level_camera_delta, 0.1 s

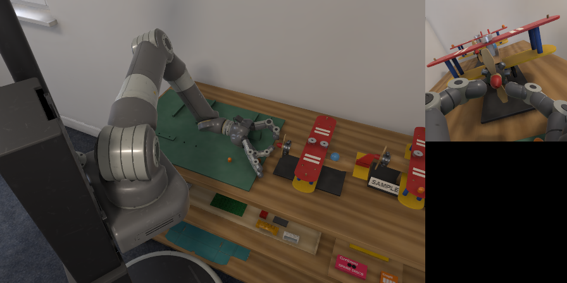R 215 781 845, 88 1 -47, -43 39 -81, 25, tips 0 -25 158, 30 124 157, 0 23 160, -30 124 157. Base. Camera 1636, -1 67 74, 100 2 0

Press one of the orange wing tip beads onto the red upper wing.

R484485504509508504499t500500500i500500500m500500500r500500500 B500500500
